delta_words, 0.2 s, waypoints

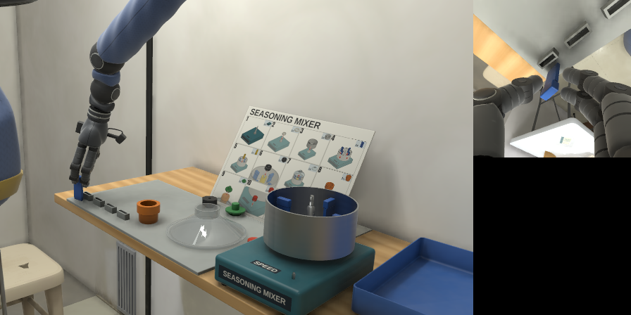R -412 439 1417, -27 96 11, -3 10 -99, 26, tips 0 -25 176, 15 24 178, -15 24 178. Base. Camera 523, 1 25 97, 100 -5 0

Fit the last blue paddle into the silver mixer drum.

R down 1 tipaway 0 open 1t500499501i500500500m500500500
